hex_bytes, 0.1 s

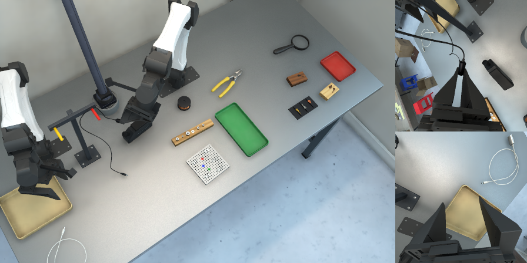R -348 1290 423, 20 95 -25, -13 -22 -97, 75. L -157 1198 638, -37 81 -46, 20 55 81, 13. Camera 1407, 7 89 45, 100 -8 0

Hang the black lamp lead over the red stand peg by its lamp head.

8008008008008008000007E883C8E47A98347BBE58
